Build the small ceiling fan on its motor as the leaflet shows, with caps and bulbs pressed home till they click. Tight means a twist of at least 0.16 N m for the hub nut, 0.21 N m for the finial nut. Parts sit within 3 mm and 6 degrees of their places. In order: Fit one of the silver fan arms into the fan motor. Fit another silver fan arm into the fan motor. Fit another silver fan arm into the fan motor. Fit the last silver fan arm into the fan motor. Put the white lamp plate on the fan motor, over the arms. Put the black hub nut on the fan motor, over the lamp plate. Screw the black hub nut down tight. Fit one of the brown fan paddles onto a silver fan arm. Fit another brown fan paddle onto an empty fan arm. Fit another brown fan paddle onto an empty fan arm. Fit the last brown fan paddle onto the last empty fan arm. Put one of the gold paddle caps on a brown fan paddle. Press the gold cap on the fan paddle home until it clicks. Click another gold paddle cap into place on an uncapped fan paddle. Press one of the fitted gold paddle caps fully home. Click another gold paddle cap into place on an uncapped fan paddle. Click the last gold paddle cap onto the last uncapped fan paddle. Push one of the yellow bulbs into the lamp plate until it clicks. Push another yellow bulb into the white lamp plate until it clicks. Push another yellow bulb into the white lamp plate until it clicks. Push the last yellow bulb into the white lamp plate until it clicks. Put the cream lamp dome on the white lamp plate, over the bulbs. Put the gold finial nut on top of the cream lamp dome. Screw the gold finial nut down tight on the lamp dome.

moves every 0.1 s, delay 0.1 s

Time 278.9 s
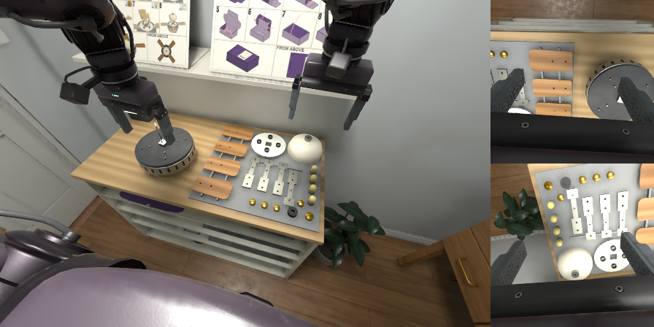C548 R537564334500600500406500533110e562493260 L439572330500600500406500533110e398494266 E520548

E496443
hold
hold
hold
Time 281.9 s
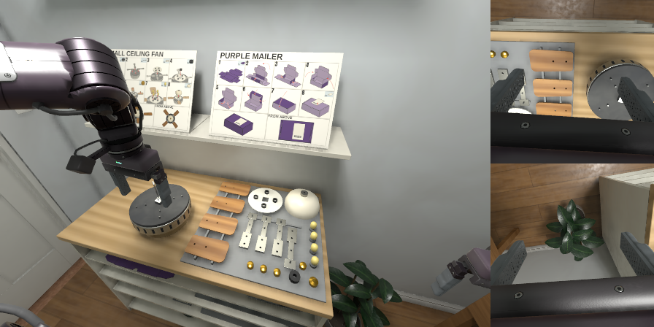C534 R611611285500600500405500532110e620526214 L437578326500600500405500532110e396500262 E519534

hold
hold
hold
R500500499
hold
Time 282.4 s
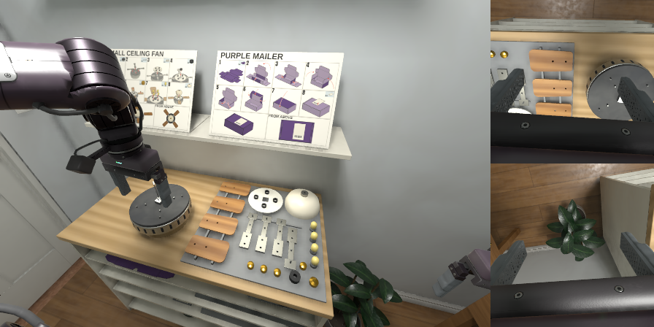C534 R611611285500600500405500532110e620526213 L437578326500600500405500532110e397500262 E519534

R500499498
hold
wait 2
L499500499
L498500500500500499500
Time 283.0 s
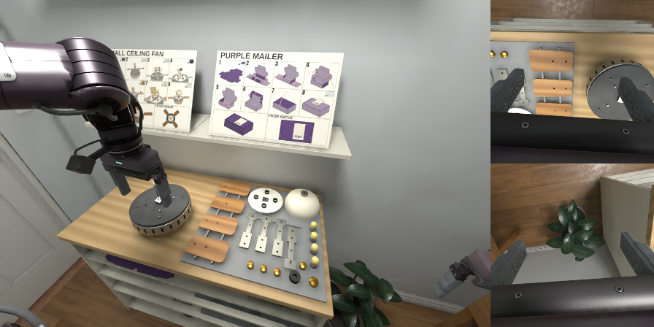C534 R612611285500600500405500532110e620526213 L437578326500600500405500532110e397500262 E519534

L495500501501501498500
L493501503501502496500
L490502504501503494500
L488503505502504493500
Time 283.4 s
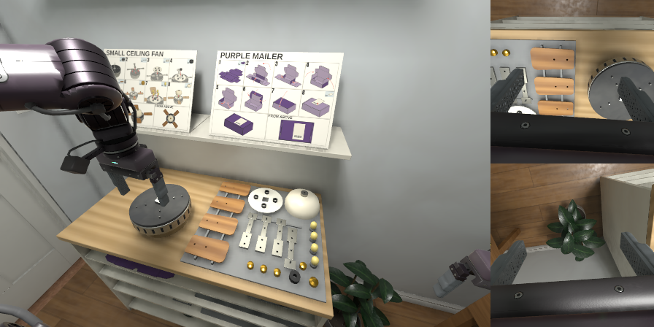C534 R611611285500600500405500532110e620526213 L435579328504600501406504534110e394502261 E519534

L487505506503505492500
L487508506503506490500e480523498
L487512507503507489500e478528499
L488516508503508488500e479530500
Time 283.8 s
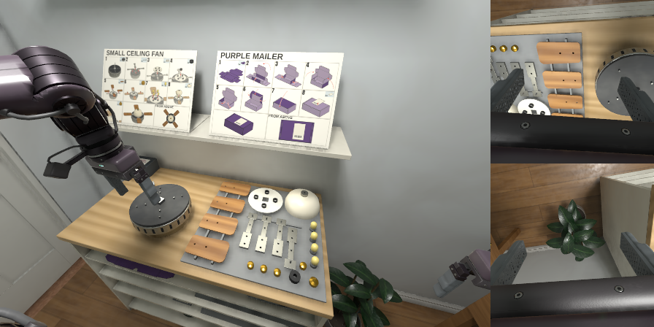C534 R612611285500600500405500532110e620526213 L430582331519598503411516542110e386509259 E519534

L491520508504510488500e480533502
L496524508505512487500e481538504
L502528508506514487500e483541507
L509531507507517487500e487543512
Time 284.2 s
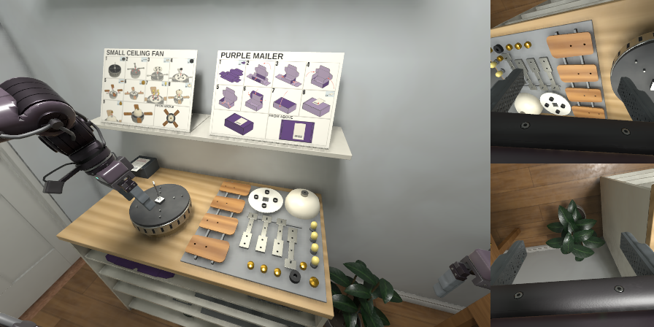C534 R612610285500600500405500532110e620526213 L427592335539592505424529557110e377524259 E519534

L516535507507519487500e491545517
L525537507508521488500e496548523
R500500499 L534537507510523489500e501547527
L543536505511525490500
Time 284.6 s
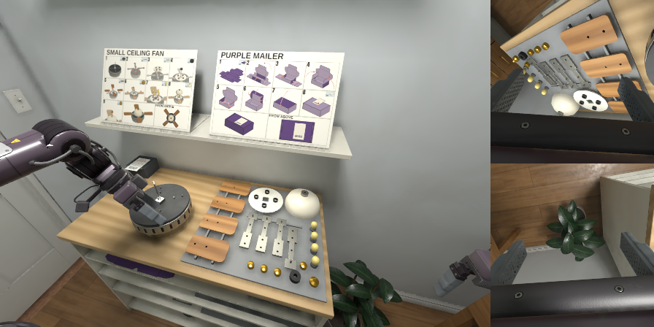C534 R612610285500600500405500532110e620526213 L436608339557582500452534581110e373544265 E519534

L550535502512527491500e512538534
L555533500513529492500e519536537
L557529499514531493500e525528541
L557526496516533495500e530521543
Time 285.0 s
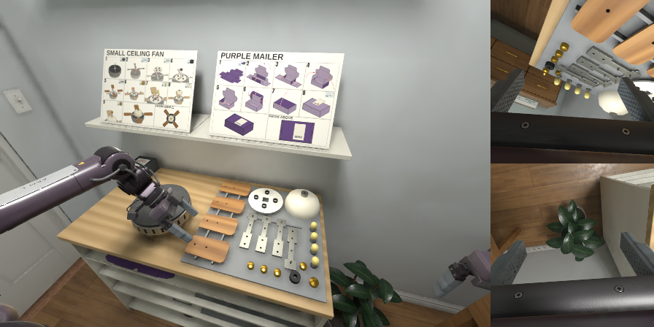C534 R612611285500600500405500532110e620526213 L459624340565575487495521598110e378562280 E519534

L556523494517534497500e534512541
L552521492517534499500e538505541
L546518493518534500500e540500538
L540517494519534502500e541493534
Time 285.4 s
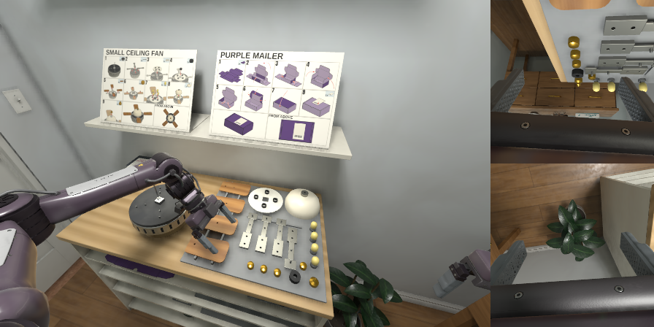C534 R611611285500600500405500532110e620526213 L482634338557577473546496589110e392567298 E519534

L532515496519533503500e541487531
L524512500519532504500e540483527
L517510504518531506500e541479522
L511507508517530507500e540479519
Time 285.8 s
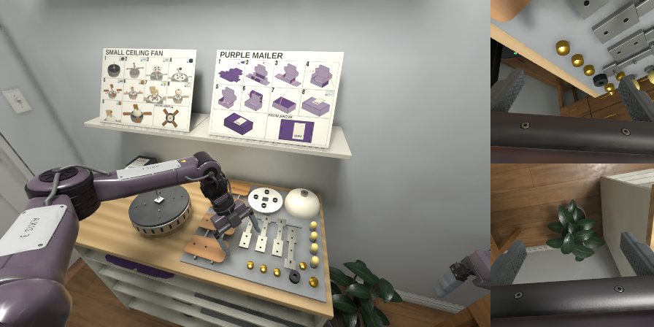C534 R611610285500600500405500532110e620526212 L496641338538588472584479550110e409562311 E519534

L506504512517527508500e536477514
L502502515516525508500e533476510
L500498517514523508500e532477507
L497497517512520508500e527480504
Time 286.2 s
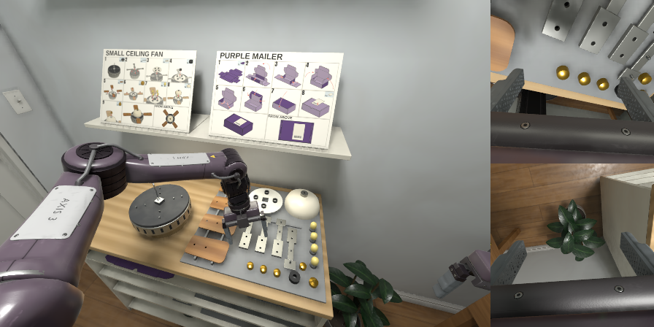C534 R611611285500600500405500532110e620526212 L498643344517597483598483507110e425552317 E519534

L496495517511517508500e524483502
L495494516509513507500e520486501
L495494513507510505500e516488500
L496495509505508504500e513492500
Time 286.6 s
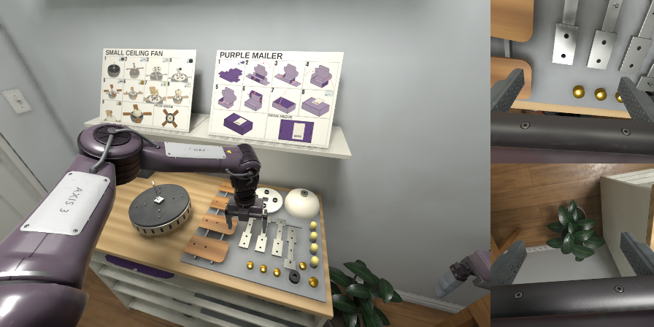C534 R611610285500600500405500532110e620526212 L497641352504600495598496481110e435543318 E519534

L497496506504505503500e510495500
L498498502502502501500
hold
L499500499500500500500
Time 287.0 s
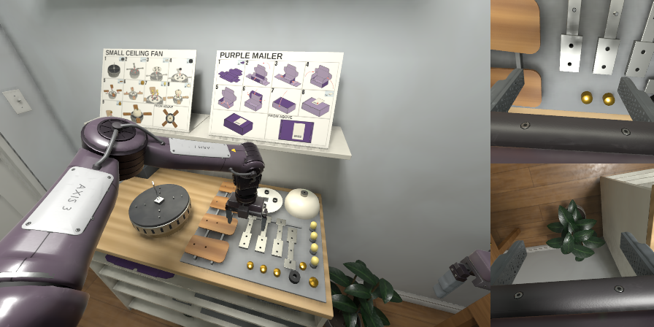C534 R611611285500600500405500532110e620526212 L496639354500600500597500474110e438540318 E519534

hold
hold
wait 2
L497499498
hold
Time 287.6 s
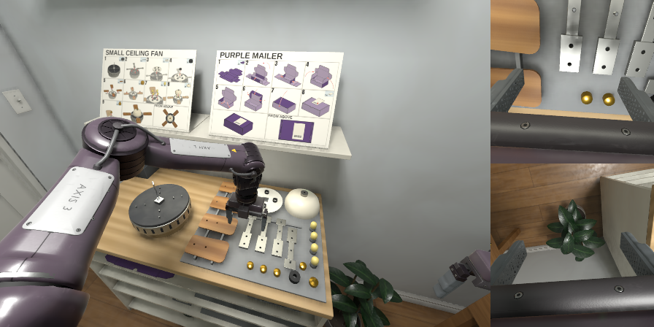C534 R611611285500600500405500532110e620526212 L496639354500600500597500474110e438540318 E519534

hold
L499499499
hold
L499500499501500500460
L499504500504500498460
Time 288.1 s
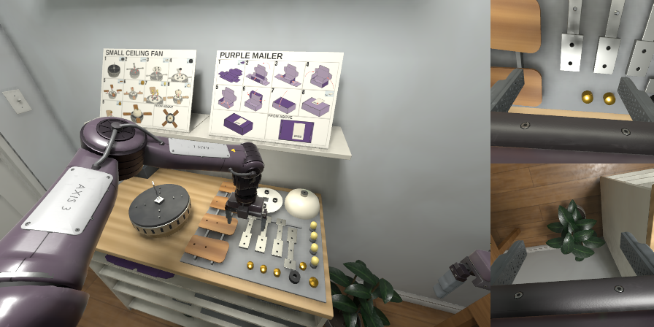C534 R611611285500600500405500532110e620526212 L496639354500600500597500474110e437540318 E519534

L499510501509500497460
L500519503516501496460
L500524505520501494460
L500521504518500494473
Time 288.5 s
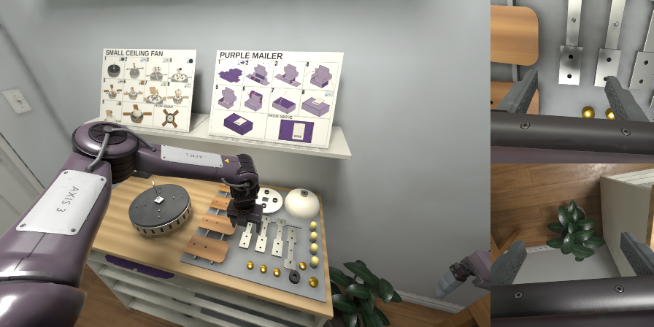C534 R611611285500600500405500532110e620526212 L497646355505598518596500473071e433542318 E519534

L500516502512499496500
L500508500506500498500
hold
hold
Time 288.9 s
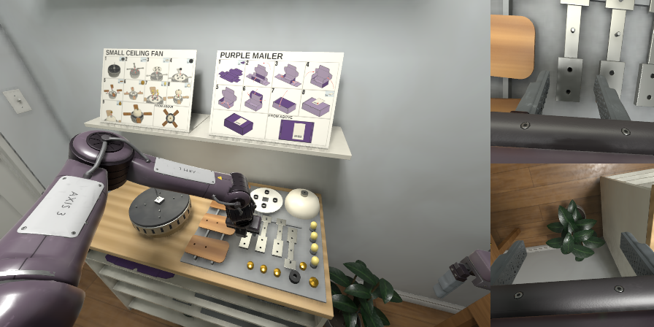C534 R611611285500600500405500532110e620526212 L497652356509594533597500474051e429546318 E519534

hold
L499504505
L499510509
L499517508500499501500
L500522505
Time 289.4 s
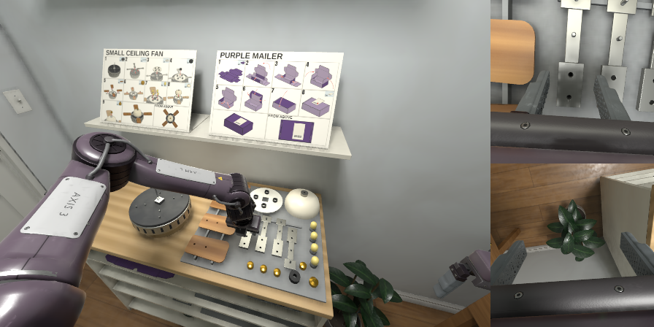C534 R611611285500600500405500532110e620526213 L497654358509594533596500474051e430548318 E519534

L500521502
L499516500501500499500e501516501
L499507499e498512501
L498501499e499506501
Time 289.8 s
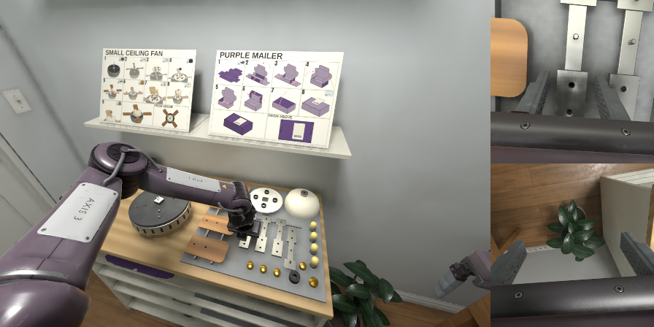C534 R611611285500600500405500532110e619526212 L497663360508594533597501475051e432554319 E519534

hold
hold
hold
hold
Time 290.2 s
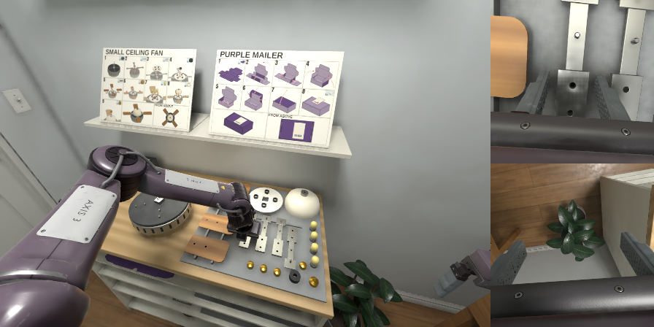C534 R611610285500600500405500532110e620526212 L497663360509594533597500475051e432555319 E519534

L499499499500500500460
L499499499500500500460
L499500499500500500460
hold
L499499500500500500460
L499499500
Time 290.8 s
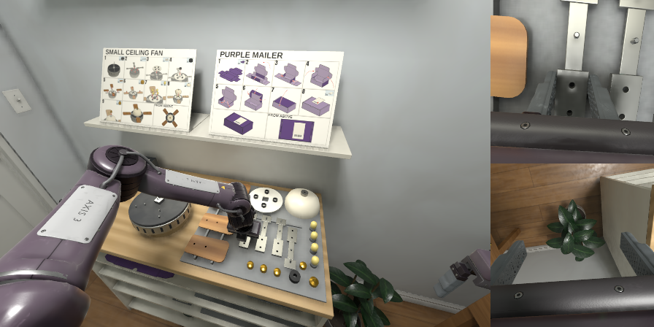C534 R611610285500600500405500532110e620526212 L497663360508594533597500475036e432555319 E519534

hold
hold
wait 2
L499494499
L499488499
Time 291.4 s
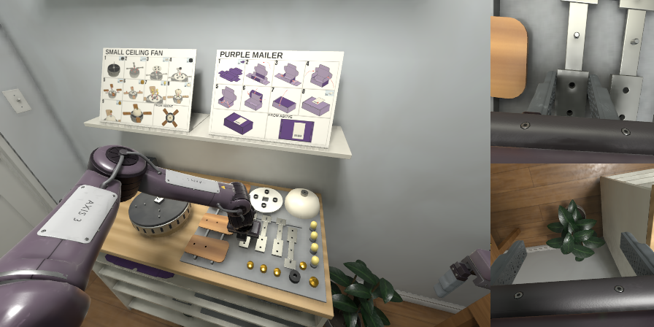C534 R611610285500600500405500532110e620526212 L497663360508594533597500475035e432555319 E519534

L499484499
L498483499
L496481500
L493480501
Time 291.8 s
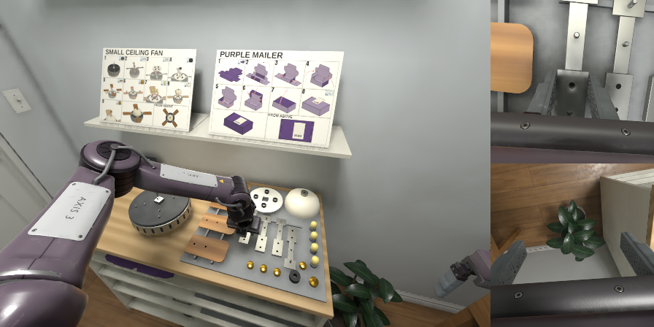C534 R611610285500600500405500532110e620526212 L497656360508594533597500475035e430552318 E519534

L486476504500499500500
L477470508500498500500
L464467513500497500500
L453469516499496500500e469484487
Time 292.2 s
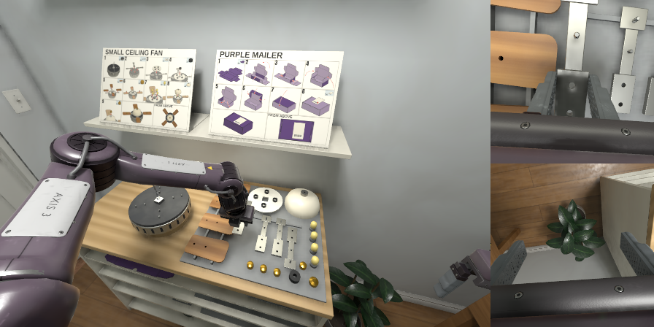C534 R611610285500600500405500532110e619526212 L489644363508594533597500477035e423546316 E519534

L447474519500492500500
L445478520501488500500
L442483520501484500500
L442486521501480500500
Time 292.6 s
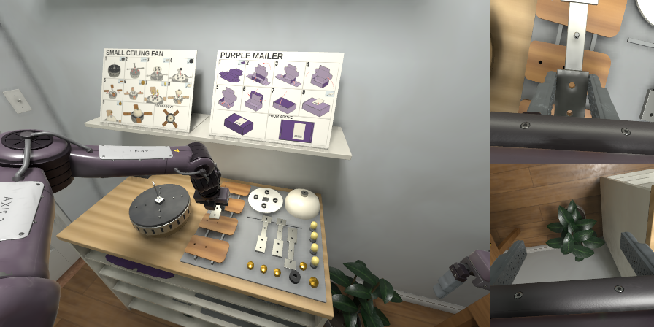C534 R611611285500600500405500532110e620526212 L466634371503594534600500491035e408542309 E519534

L441490522501478501500e487499491
L441492523502478501500
L443495525501481500500e493509497
L446497528500485500500
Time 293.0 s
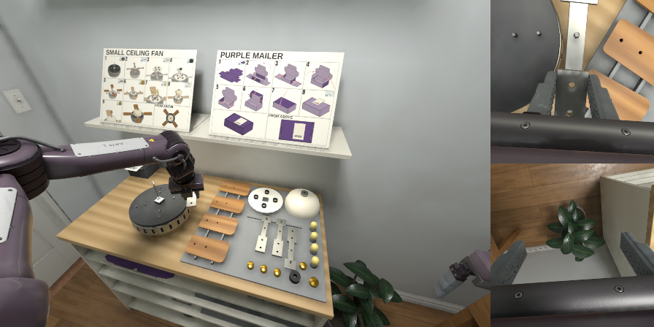C534 R611611285500600500405500532110e620526212 L440630382491593535597500523035e400542304 E519534

L453499529500491500500
L462500528500496500500
L475500520
L486500512
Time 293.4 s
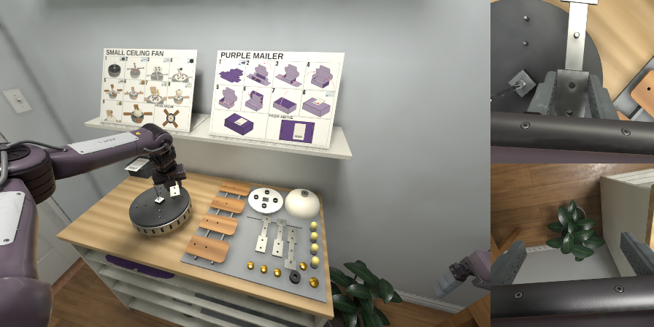C534 R611611285500600500405500532110e620526212 L421631394488594532594500535035e401546305 E519534

L494499504
hold
hold
hold
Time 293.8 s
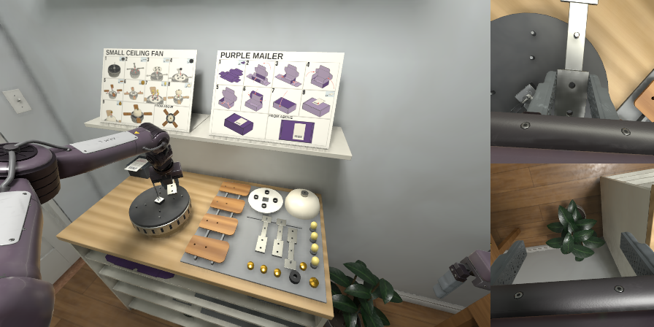C534 R611611285500600500405500532110e620526212 L418631396488594533594500535035e402546306 E519534

hold
hold
L501499499
L502498499
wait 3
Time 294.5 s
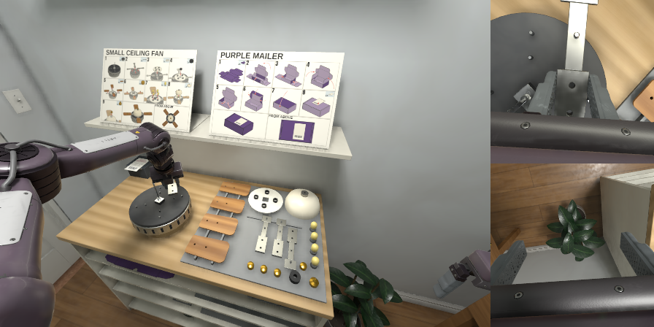C534 R611611285500600500405500532110e620526212 L419631397488594533594500535035e402546306 E519534

L494499501
L487500505
L478501509
L472501512
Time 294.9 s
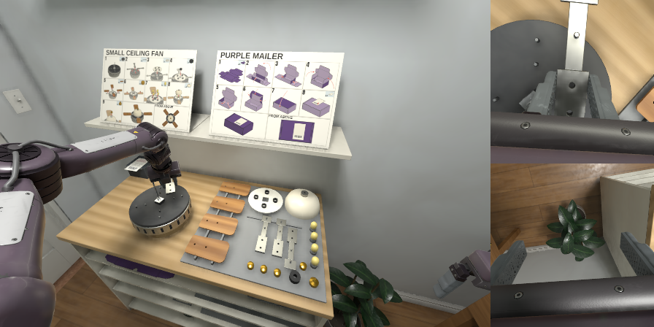C534 R611611285500600500405500532110e620526212 L415631399488594533594500535035e403546306 E519534

L470502513
L473504512
L480506508
L485509505500501500500
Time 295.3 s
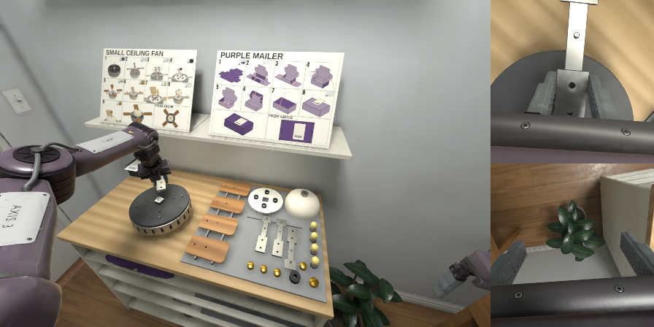C534 R611611285500600500405500532110e620526212 L402633404488594532594500535035e406549309 E519534

L493508502
L498507499
L500504498
hold
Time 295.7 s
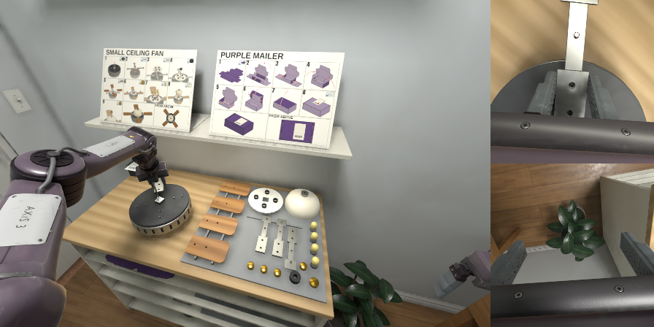C534 R611611285500600500405500532110e620526212 L399637406488594532594500534035e408552310 E519534

L501498498
hold
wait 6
L500500497
L500502497500499500500
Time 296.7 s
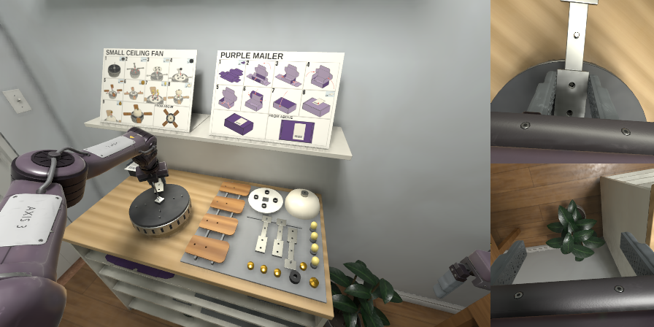C534 R611611285500600500405500532110e620526212 L399637406488594532594500534035e408552310 E519534

L501504498
L501505498
L500505498
L500502498
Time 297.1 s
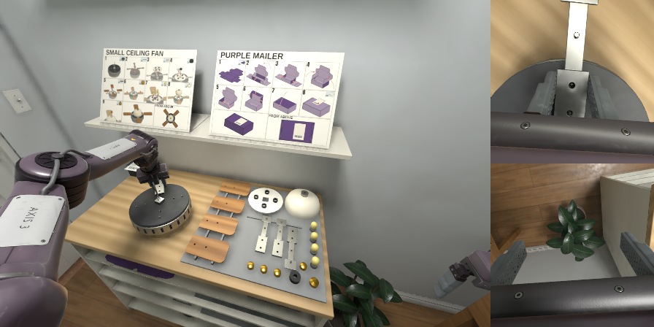C534 R611611285500600500405500532110e620526212 L399640405488594532594500535035e409553311 E519534

hold
hold
hold
L500499498500500500516
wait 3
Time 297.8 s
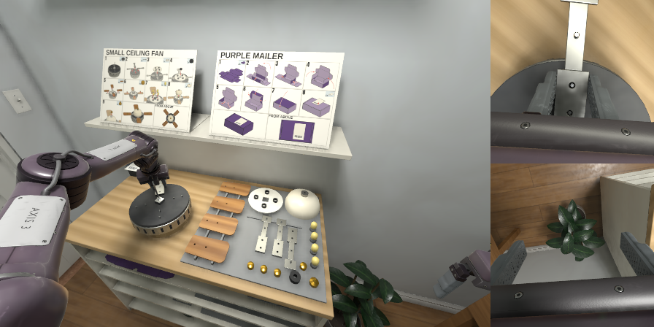C534 R611611285500600500405500532110e620526212 L399641406488594532594500535035e409554311 E519534

hold
hold
L501496498
L501490498
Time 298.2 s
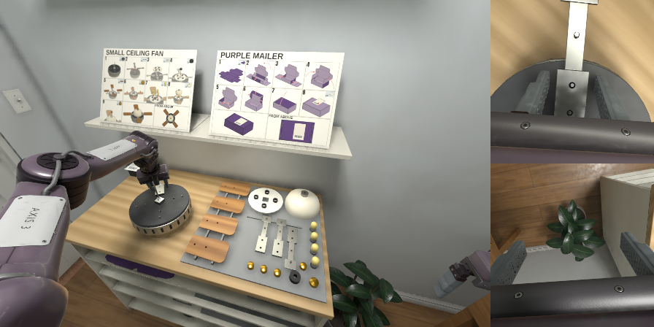C534 R611611285500600500405500532110e620526212 L399641406488594532594500535051e409554311 E519534

L500485498
L499483496500498500500
L499482493500495500500
L499481490500492500500
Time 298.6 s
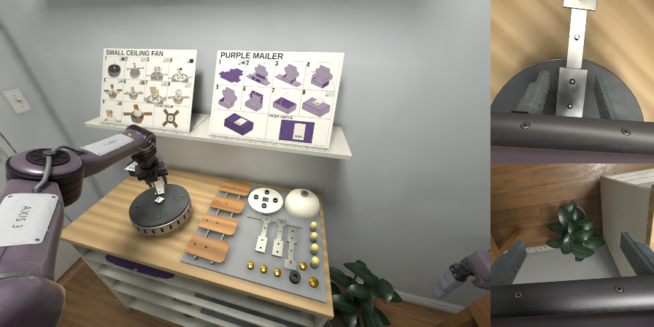C534 R611611285500600500405500532110e620526212 L399634405487594532593500537051e408551310 E519534

L498476486499487499500
L497468481498481499500e499485497
L497460474498475499500e499481497
L499454468497470498500e500480496
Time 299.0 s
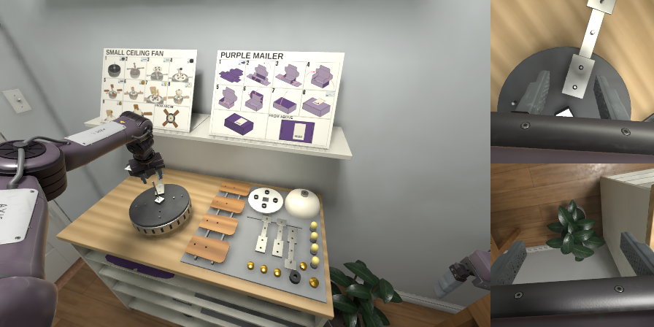C534 R611611285500600500405500532110e620526212 L399625400483594528584500554051e405546307 E519534

L509459465497468497500e504481499
L523473465497468496500e510474499
L535486464497470496500e515468499
L546497463497471495500e515474500
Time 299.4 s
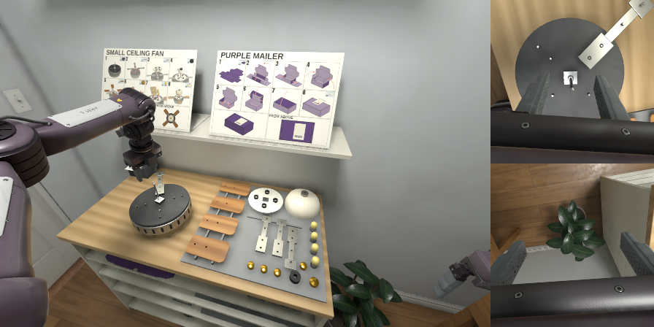C534 R611610285500600500405500532110e620526213 L405608384477597513546499589051e404536305 E519534

L553508463497472494500e513486503
L556515466498474494500e512496506
L557519469498477494500
L558523471499480494500
